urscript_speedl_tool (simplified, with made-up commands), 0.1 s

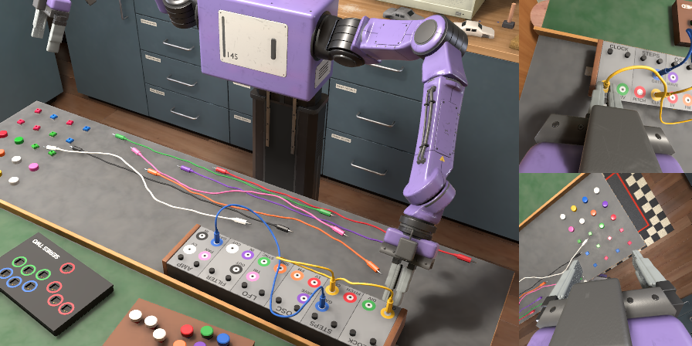R -557 714 1465, -34 90 -26, -60 0 80, 94. L 249 897 762, -32 76 -56, -87 0 50, 10. Base. Camera 972, 0 62 79, 100 0 0

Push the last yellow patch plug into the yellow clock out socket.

right: speedl(in_tool([0.000, 0.000, 0.000, 0.00, 0.00, 0.00]), a=5)
right: rq_move(0)
left: speedl(in_tool([-0.013, 0.001, 0.014, 0.00, 0.00, 0.00]), a=5)
left: rq_move(255)
set_base([0.000, 0.000, 0.00])
